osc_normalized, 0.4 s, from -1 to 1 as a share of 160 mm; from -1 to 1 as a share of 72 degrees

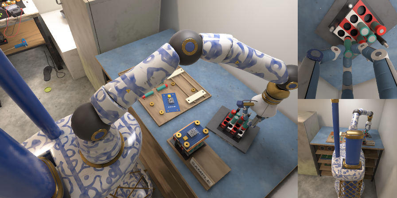R 584 -264 959, 0 1 -100, 92 40 0, 13, tips 0 -13 146, 14 8 147, -13 8 147. Base. Camera 16 -317 1597, 38 48 -79, 79 -61 2

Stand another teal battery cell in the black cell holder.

[0.000, -0.001, -0.083, 0.001, -0.010, 0.000, 0.99, 0.000, 0.000, 0.000, 0.000, 0.000, 0.000, 0.000, 0.000, 0.000, 0.000, 0.000, 0.000]
